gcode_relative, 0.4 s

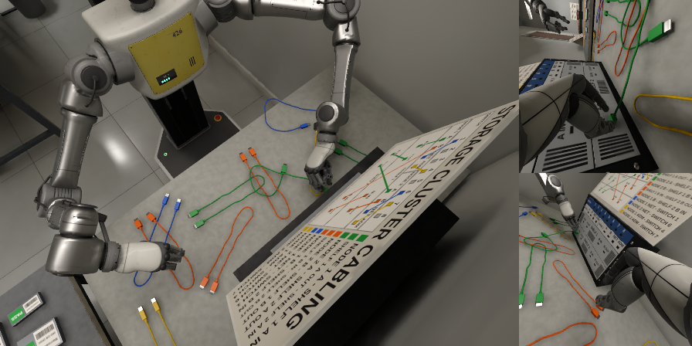R 621 -353 192, 13 22 -97, 67 70 25, 14, tips 15 29 134, 16 72 136, 7 47 80, -11 43 72. L 733 141 79, 73 -5 -69, 3 100 -4, 10, tips 15 -32 134, 17 -70 136, 7 -46 76, -11 -45 68. Base. Camera 830 -220 941, -29 24 -93, 65 76 -1

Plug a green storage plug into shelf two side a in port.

T1 G91 G1 X-0.3 Y0.1 Z0.2
T2 G91 G1 X-56.4 Y-13.6 Z34.3 A1.7 B8.8 C-17.2 S10.7
T2 M100 (index) -1.0 -0.5 0.0
T2 M100 (middle) -0.9 -0.1 3.9
T2 M100 (ring) 0.0 1.1 1.7
